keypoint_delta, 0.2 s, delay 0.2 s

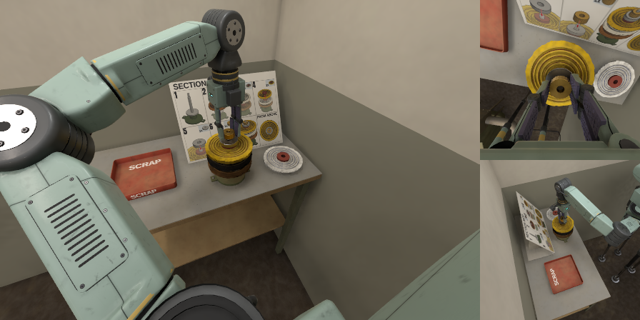R -35 301 450, 0 100 0, 84 0 54, 35. Camera 1315, 0 68 73, 100 0 0

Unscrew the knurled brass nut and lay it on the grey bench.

R501499500543499483457499518
